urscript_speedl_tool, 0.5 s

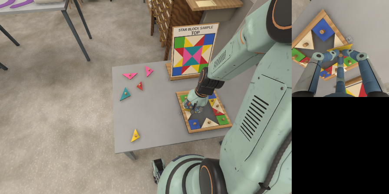R 243 636 304, -1 100 0, -53 0 85, 7, tips 0 -12 146, 11 6 146, -9 5 146. Base. Head -8 60. Camera 722, 0 87 50, 100 0 0

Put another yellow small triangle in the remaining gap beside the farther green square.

speedl(in_tool([-0.166, -0.174, 0.013, 0.00, 0.00, 0.66]), a=5)
rq_move(255)
set_thumb([0.000, 0.000, 0.000])
set_index([0.000, 0.000, 0.000])
set_middle([0.000, 0.000, 0.000])
set_base([0.000, 0.000, 0.000])
set_head([0.00, 0.00])
